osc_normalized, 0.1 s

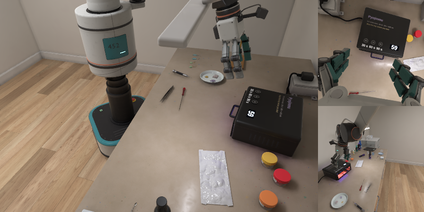R 796 212 925, 28 20 -94, 59 -81 1, 109. Camera 1249 -271 1281, -71 32 -63, 44 90 -4

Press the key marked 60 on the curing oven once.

[-0.006, -0.003, 0.001, 0.000, 0.000, 0.000, -1.00]
